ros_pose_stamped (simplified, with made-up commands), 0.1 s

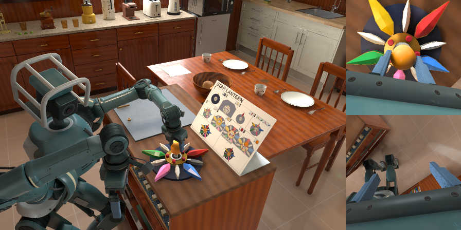R 330 -349 280, 0 0 -100, 0 -100 0, 110. L 494 100 95, 13 17 -98, 78 -62 -1, 51. Base. Camera 470 -877 911, 0 83 -55, 100 1 2
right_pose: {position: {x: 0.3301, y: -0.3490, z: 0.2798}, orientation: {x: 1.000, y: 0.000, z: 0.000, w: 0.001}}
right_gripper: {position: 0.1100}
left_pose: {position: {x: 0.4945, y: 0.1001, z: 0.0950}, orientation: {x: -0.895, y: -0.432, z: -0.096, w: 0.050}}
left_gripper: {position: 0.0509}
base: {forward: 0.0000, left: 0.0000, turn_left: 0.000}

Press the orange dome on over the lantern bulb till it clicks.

right_pose: {position: {x: 0.3301, y: -0.3491, z: 0.2797}, orientation: {x: 1.000, y: 0.000, z: 0.000, w: 0.000}}
left_pose: {position: {x: 0.4948, y: 0.1003, z: 0.0953}, orientation: {x: -0.895, y: -0.432, z: -0.096, w: 0.049}}
left_gripper: {position: 0.0409}
